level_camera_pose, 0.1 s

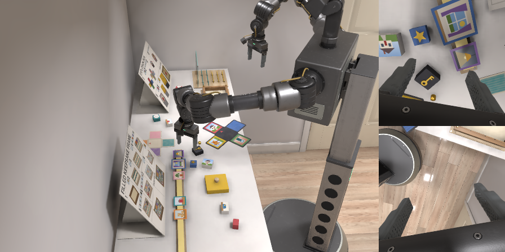R 336 1009 1905, 0 100 0, -54 0 84, 95. L -39 1224 1475, 0 100 1, -86 0 51, 77. Base. Camera 1321, -1 60 80, 100 2 0
R584752726500600500446500584095 L490806619500600501414500551077 B500500500

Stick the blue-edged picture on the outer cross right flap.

L483806612500600500402500519077
